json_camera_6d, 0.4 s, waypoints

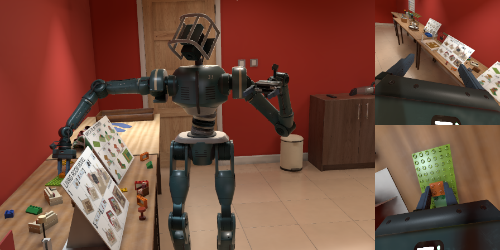R -633 245 1924, -2 100 -10, -98 0 19, 30. L 298 -128 1606, -64 40 -66, -75 -15 64, 110. Base. Camera 672, -4 -97 -22
{"right": {"position": [-0.633, 0.245, 1.924], "rotation": [-0.190, -0.097, -0.977, -0.982, -0.002, 0.191], "gripper": 0.030}, "left": {"position": [0.298, -0.128, 1.606], "rotation": [-0.162, -0.904, -0.396, -0.752, -0.147, 0.642], "gripper": 0.110}, "base": [0.000, 0.000, 0.000]}

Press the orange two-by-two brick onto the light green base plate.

{"right": {"position": [-0.633, 0.260, 1.928], "rotation": [-0.196, -0.081, -0.977, -0.980, -0.007, 0.198], "gripper": 0.000}, "left": {"position": [0.298, -0.128, 1.606], "rotation": [-0.162, -0.904, -0.396, -0.752, -0.147, 0.642], "gripper": 0.110}, "base": [0.000, 0.000, 0.000]}
